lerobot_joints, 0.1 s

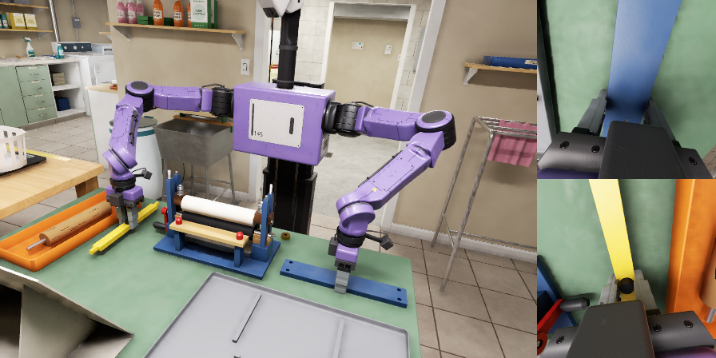R joints 100 55 61 93 -61 -81 54, 531 -311 32, 0 0 -100, 8 -100 0, 25. L joints 112 62 44 103 -65 -73 -30, 478 340 12, 0 0 -100, -100 -6 0, 56. Torso joints 724. Base. Camera 1193 380 586, -86 -32 -40, -37 93 6
{"right_j1.pos": 100.2, "right_j2.pos": 54.9, "right_j3.pos": 60.8, "right_j4.pos": 92.6, "right_j5.pos": -61.4, "right_j6.pos": -81.4, "right_j7.pos": 53.7, "right_grip.pos": 27, "left_j1.pos": 111.7, "left_j2.pos": 61.7, "left_j3.pos": 43.9, "left_j4.pos": 103.4, "left_j5.pos": -65.4, "left_j6.pos": -72.7, "left_j7.pos": -30.0, "left_grip.pos": 59, "t1.pos": 724.0, "forward.pos": 0.0, "left.pos": 0.0, "turn_left.pos": 0.0}

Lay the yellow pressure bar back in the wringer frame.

{"right_j1.pos": 104.7, "right_j2.pos": 56.1, "right_j3.pos": 64.0, "right_j4.pos": 94.7, "right_j5.pos": -55.8, "right_j6.pos": -90.8, "right_j7.pos": 51.4, "right_grip.pos": 17, "left_j1.pos": 111.6, "left_j2.pos": 61.6, "left_j3.pos": 43.9, "left_j4.pos": 103.2, "left_j5.pos": -65.5, "left_j6.pos": -72.7, "left_j7.pos": -30.1, "left_grip.pos": 49, "t1.pos": 724.1, "forward.pos": 0.0, "left.pos": 0.0, "turn_left.pos": 0.0}
